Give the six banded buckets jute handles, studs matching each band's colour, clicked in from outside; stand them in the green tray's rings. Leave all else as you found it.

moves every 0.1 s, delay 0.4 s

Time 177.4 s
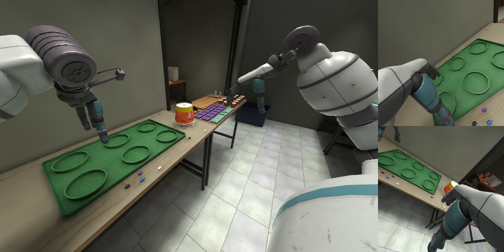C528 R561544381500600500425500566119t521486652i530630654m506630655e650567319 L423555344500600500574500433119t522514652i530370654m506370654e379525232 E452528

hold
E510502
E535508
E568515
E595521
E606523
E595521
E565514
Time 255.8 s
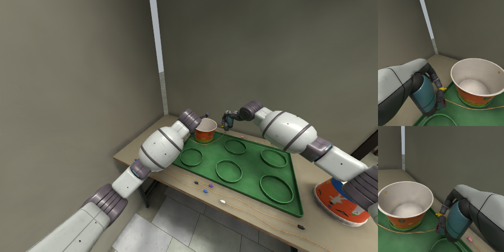C535 R560624426477597510499490599000t524544633i528569635m509556578e630586296 L503624410524594523556506417000t524456633i527431635m509444578e429620301 E500535

R499500505 L498500506
hold
hold
R500500500
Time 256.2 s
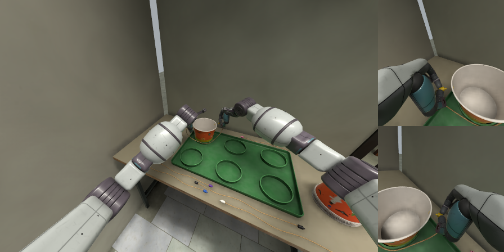C535 R558625435477597510499490599000t524544633i528569635m509556578e623586302 L501625419524594523556506417000t524456633i527431635m509444578e431617303 E500535

hold
hold
hold
hold
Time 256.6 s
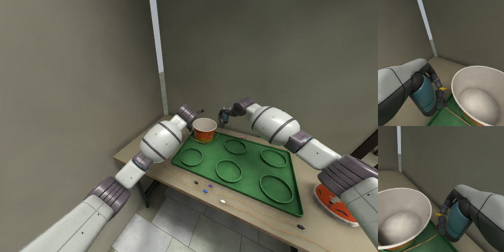C535 R558625436477597511499489599000t524544633i528569635m509556578e622586302 L501625420524594523556506417000t524456633i527431635m509444578e431618303 E500535

hold
R497502499500500501500 L504501501
R494504498500500502500 L507502502500500501500
R493505497500499503500 L509503502
R493504497 L509503502500500501500
R493503497500500502500e501500500 L508503502
R494501498 L506501502
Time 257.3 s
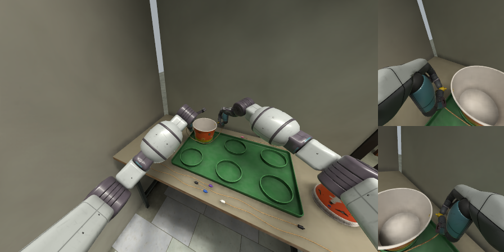C535 R556625435476596511500489599000t524544633i528569635m509556578e622587302 L502625421524594523556506417000t524456633i527431635m509444578e432617304 E500535

R497500499500500500500 L503501501
R498501499 L502501500
R498502500 L501502500
L501502500
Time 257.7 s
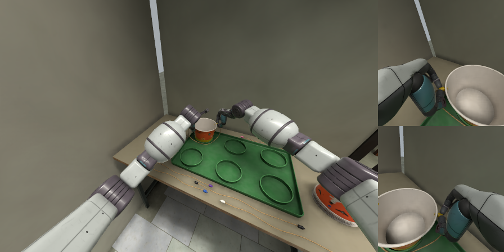C535 R553626434473596511500489599000t524544633i528569635m509556578e623587301 L505626422523594523556507417000t524456633i527431635m509444578e435617305 E500535

R498502500
hold
hold
R499500499
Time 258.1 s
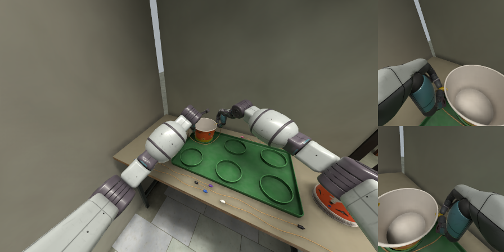C535 R553627434473596510499489599000t524544633i528569635m509556578e622587302 L506627422523594523556507417000t524456632i527431635m509444578e435617305 E500535

hold
hold
R498501500t502511495i502490495m500500501 L502501500t503489495i502508496m500500501
R497501500t503517491i503485491 Lt504483491i503514492m500501501
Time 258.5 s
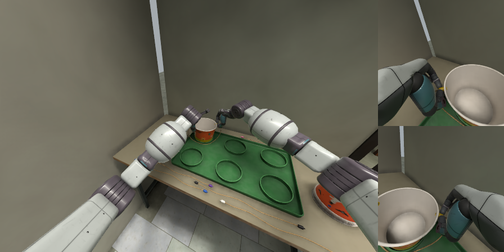C535 R553627434473596510499489599000t524544633i528569635m509556578e622587302 L506627422523594523556507417000t524456633i527431635m509444578e435617305 E500535

R497501499t503519490i503482490 L503501501t504481490i503517491e499497502
R496501499t503519490i503481489 L504501501t504480489i503518490
R491502498 L509502502
R486503497t503519489i503481488 L513503503
R487503497 L512502502m500499499
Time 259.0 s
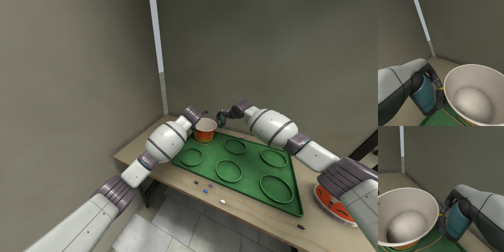C535 R553627434473596511499489599000t524545633i528569635m509556579e622588302 L506627422523594523556507417000t525455632i529431635m509444579e435617305 E500535

L510501501t504482491i504519489
R493503498
hold
hold
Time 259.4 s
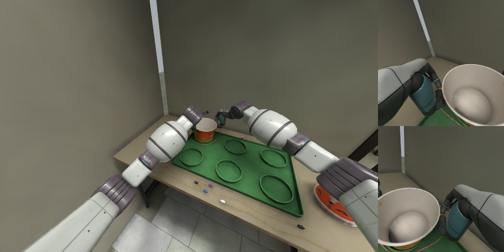C535 R551627434473596511500489599000t523546632i528569635m509556579e622588302 L508628423523594523556507417000t522454632i527431635m509445579e437616306 E500535

R493503499 L506501500
hold
hold
R491504498 L508501501
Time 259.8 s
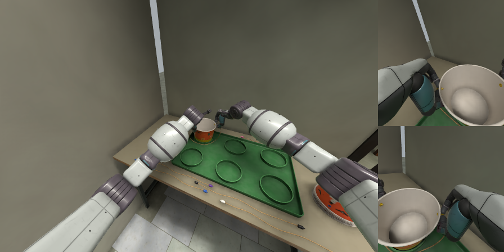C535 R551627434473596511500489599000t523546632i527569635m509556579e622588302 L508628423523594524556507417000t521454632i527431635m509444578e437616306 E500535

R490504498 L510501501
hold
R490503498 L509502501
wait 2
R492504498
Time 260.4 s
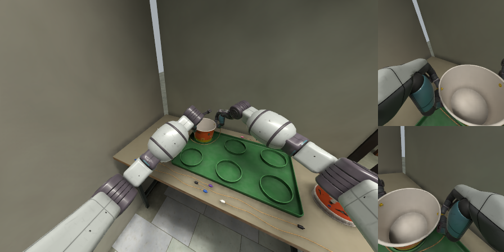C535 R551627434473596511500489599000t522546632i527569635m509556579e621588302 L508628423523594524556507417000t520453632i527430635m509444578e437616306 E500535

hold
hold
R493503499t504514493i503485491 L506501500t505487494i503515492
R495502499t501505498i501494498 L505500500t502496498i501505497
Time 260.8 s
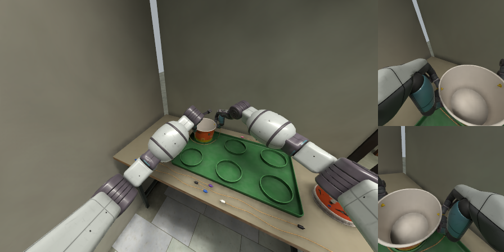C535 R550627434473596511500489599000t522546632i527569635m509556579e621589302 L509628423523594524556507417000t520453632i527430635m509444578e437616306 E500535

R497501500t500499500i499500500 L503500500t500501500i500501500
R498501500i499501500 L502499499i500499500
R500501500t501499500 L501499499t501501500
R502501500t501499500i500501500 L499499499t501501500i500499500
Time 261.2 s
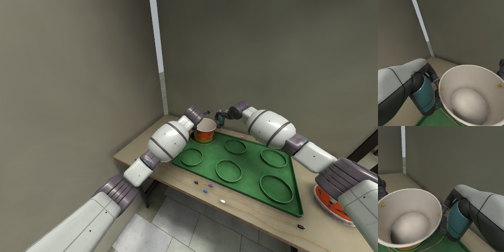C535 R550627434473596511500489599000t522546632i528569635m509556579e621588302 L509628423524594524555507417000t520453632i527430635m509444578e437616306 E500535

R505499501t501497500i500503500 L497498499t501503500i500497500
R507497502t502492500i499508499m500499504 L494497499t502508501i499492499m500501504
R509489502t502489500i498510499m500499508 L492490498t503509501i499491499m500502509
R508480501t502493501i499506500m500498509 L492480496t503506501i499494500m500502509
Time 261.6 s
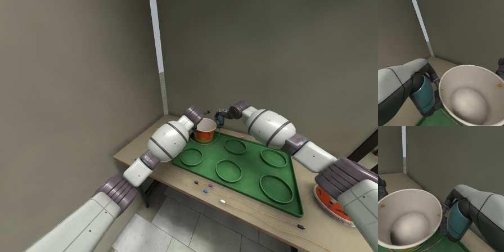C535 R550627433473596510499489599000t521544632i527571636m509556579e621588302 L509627422523594524555507417000t519455632i527429636m509444578e437616306 E500535

R508465497t501499501m500500508 L494465494m500501509e494488508
R506455493m500500506 L497455492t502500500m500500506e496483511
R505454493 L499455492t501499500e499483512
R504465493 L500464492m500500502e501486509
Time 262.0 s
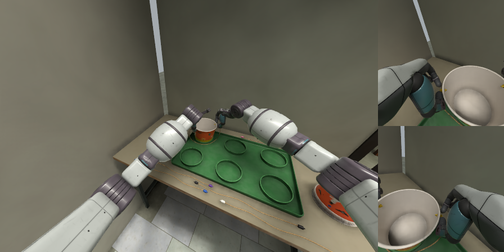C535 R553624434473596511499489599011t523536632i526579635m509554585e623586302 L506624422523594523556507417009t522463633i526421635m509446584e435616306 E500535

R502481497m500500501 L500481496
Lm500500501
L501502501
hold
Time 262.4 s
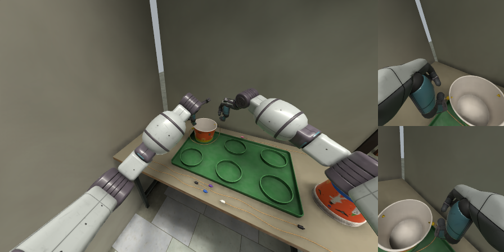C535 R555607432473596511499488599010t524537633i526580636m509554592e627580302 L505607419523594524556507417010t524463633i526420636m509446592e434609310 E500535

L500499500
hold
hold
hold
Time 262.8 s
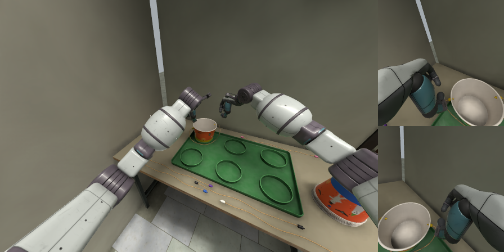C535 R556604431473596510499489599010t524537633i526580636m509554592e627579302 L505604418523594523556507417009t524463633i526420636m509446593e434609310 E500535

L500500500
hold
hold
B500500499
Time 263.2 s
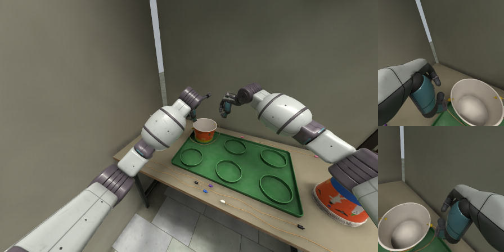C535 R556604431473596510499489599010t524537633i526580636m509554592e627579302 L505604418523594523556507417009t524463633i526420636m509446593e434609310 E500535

B497498492
B491495478
B484491462
B479488448
R504497496 L504497496 B474486437
B471485431
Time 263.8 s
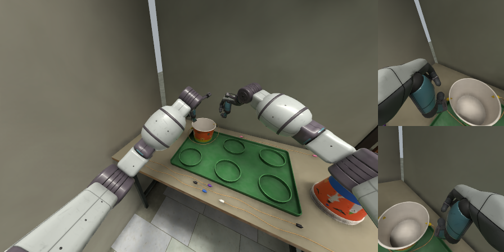C535 R556604431474596510499489599010t524537633i526580636m509554592e628579301 L505604418524594523556506417009t524463633i526420636m509446593e435608309 E500535

B471485429
B472485431
B474487436
B478489446
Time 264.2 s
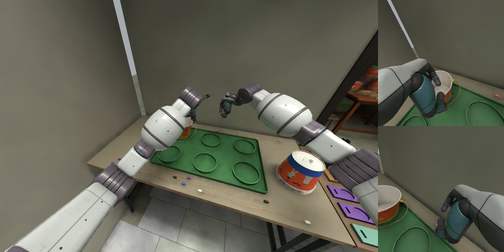C535 R556604431473596510499489599010t524537633i526580636m509554592e626579302 L505604418523595523555507417010t524463633i526420636m509446593e434609310 E500535

B483491458
B489494473
B496497489
hold
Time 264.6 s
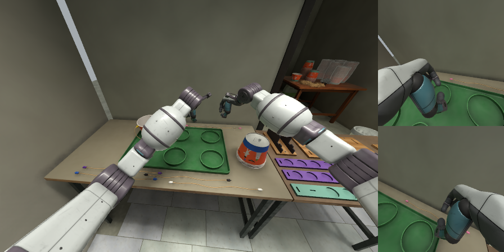C535 R555604431473596511499489599010t524537633i526580636m509554592e626579302 L505603418523595523556507417009t524463633i526420636m509446593e433609311 E500535

hold
hold
hold
hold
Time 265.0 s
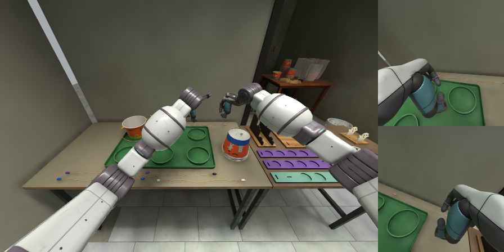C535 R555604431473596511499489599010t524537633i526580636m509554592e627579302 L505603418523594524556507417009t524463633i526420636m509446593e434609311 E500535

hold
hold
hold
hold
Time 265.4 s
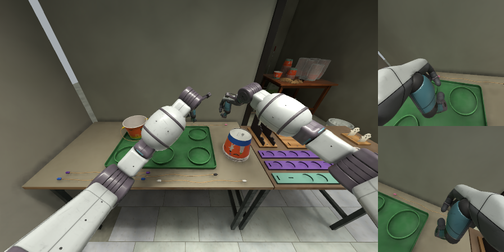C535 R556604431473596511499489599010t524537633i526580636m509554592e627579302 L505603418523594523555507417009t524463633i526420636m509446593e434609311 E500535

hold
Rt500493506i499511504m499502506
Rt500470517i498536508m498516528
Rt498441513i501559503m497557547
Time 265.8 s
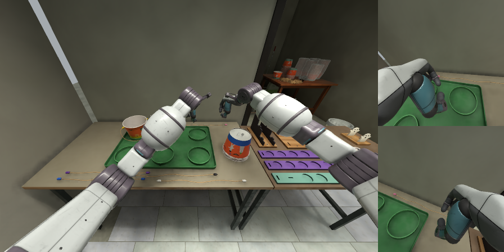C535 R556604431473596510499489599010t524537633i526580636m509554592e627579302 L505604418523594523556507417009t524463633i526420636m509446593e434609310 E500535

Rt497431494i505565491m498588536
Rt496449484i506540489m499584514
Rt498472481i504524489
Rt500490490m500526491
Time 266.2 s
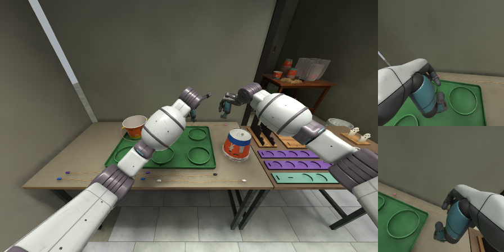C535 R556604431473596510499489599061t524510649i524613644m507569621e627579302 L505604418523594523556507417009t524463633i526420636m509446593e434609310 E500535

Rt501496495
hold
hold
Lt500504505i499495506m499500505
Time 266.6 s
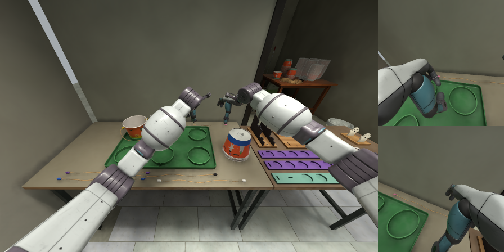C535 R556604431473596510499489599119t521457632i530658631m506653635e627579302 L505604418523594523556507417009t524463633i526420636m509446593e434609310 E500535

Lt500517516i500480517m499497525
Lt500534521i502462519m498471551
Lt501543514i505460511m500433554
Lt499534504i507471501m501435536
Lt497519498i506487498m503455513
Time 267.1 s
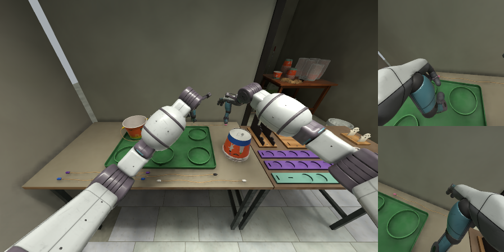C535 R556604431473596510499489599119t521456630i530660630m506660632e627579302 L505604418523594523556507417013t524465635i525417639m508446596e434609310 E500535

Lt497508498i504495499m502478501
hold
hold
Lm500498499
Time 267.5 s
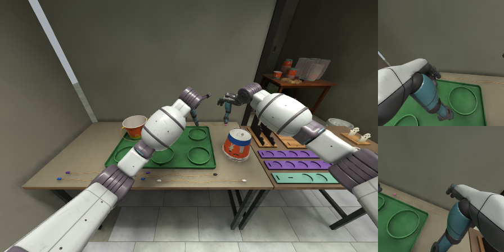C535 R556604431473596510499489599119t521456630i530660630m506660632e627579302 L505604418523594523555507417110t524509653i531373654m508384655e434609310 E500535

R500499499500499500500t500502502i500498502m500498502 L500499499500500499500t500494502i500502501m500501500
R502494496500496498500t500506504i500495505m500495505 L497493496500501496500t500490502i500505501m500505500e488497500
R506488491499491496500t500508508i500491508m500492508 L493485490501501492500t500487501i500508501m500508500e477495499
R512485479499482494500t500511510i500489510m500490510 L487474478501502484500t500488500i500510500m500510500e470505490
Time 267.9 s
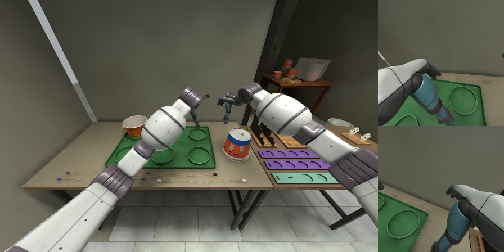C535 R556604431473596510499489599119t521456630i530660630m506660632e627579302 L505604418523594523556507417119t521514652i533370654m509370655e434609310 E500535

R519488466498475491500t500512510i500489510m500489510 L482469467501504477500t500490500i500510500m500511500
R525497455499471490500t500511507i500489509m500488509 L477467457501505473500t500491500i500510500m500511500
R529505450499470489500i500495504m500494504 L474469451501505471500t500490500i500510500m500512500
R530513448499471490500t500504502i500494503m500495503 L473471449501505471500t500489500i500511500m500511500e476536460
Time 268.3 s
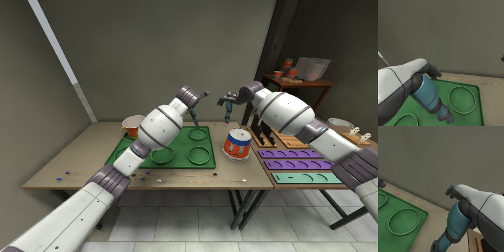C535 R557601428476597507489490599119t521462636i530654636m506654638e630576300 L503599414531592524555503417105t522502654i533377655m509376655e426609308 E500535

R528515451500473491500t500502502i500497502 L473471449500504471500t500490500i500511500m500511500e481534459
R522516462500480493500t500498500i500497501m500498500 L474471449500505470500t500491500i500511500m500511500
R515514474499488496500t500502501i500491504m500494502 L475472449501505470500t500491500i500511500m500512500
R507511486498494498500t500496496i500500501m500500501 L475474450501505471500t500492500i500511500m500512500
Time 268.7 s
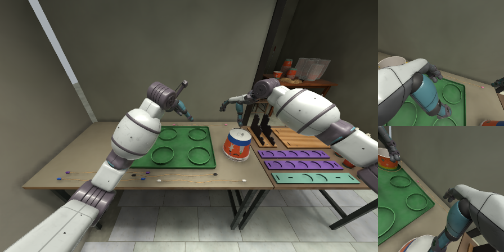C535 R569600409491600501449495586119t521474644i530643646m506643647e643574289 L495585396566572523547485413080t522491654i533390655m509390655e415623294 E500535

R503506495t500500499 L476477451500505472500t500492500i500505500m500505500
R501502500499500500500t500503501i500502499m500501500 L478486456500504476500t500498500i500505500m500505500
Rt500514505i500493502m500495500 L482497462500503481500t500497500i500504500m500503500
Rt500500501i500501499m500500499 L488507473500502489500t500499499i500502499m500503499
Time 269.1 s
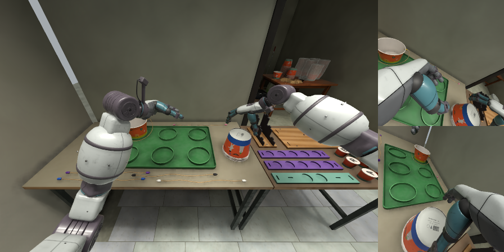C535 R577606395500600501428499570119t521475646i530636649m506638649e649574281 L486571374591538519531470410055t522480654i533404655m509404655e412637276 E500535

Rt500498500i500503499 L493512485500501495500t501487498i500507499m500507498
Rt500494498 L497509494500501498500t500498500i500501500m500501500
Lt500494499i500503500m500503500
Lt499505501i500498501m500497501
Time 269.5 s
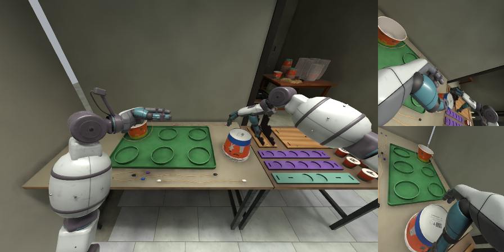C535 R578607394500600500428500569119t521481647i530635649m506637649e649574281 L478565356599508515517463409044t522475654i533411655m509411655e416648258 E500535

hold
hold
hold
R499503500t500503502i500496502m500498502
